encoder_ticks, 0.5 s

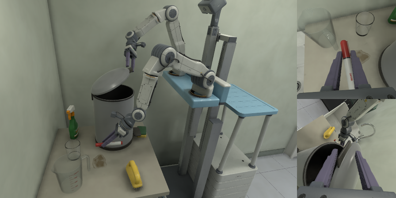R joints -5 13 117 69 57 3, 673 39 488, 16 81 -57, 60 38 70, 42. L joints 19 58 106 141 31 14, 837 295 169, 69 -10 -72, -15 -99 0, 19. Torso joints 968. Camera 839 1065 792, -25 -87 -43, -97 24 6
1995,2191,3376,2839,2702,2080,42,2264,2708,3254,3655,2396,2208,19,968

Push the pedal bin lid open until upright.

2002,2268,3034,2709,2779,2639,42,2226,2497,3361,3610,2332,2289,0,968
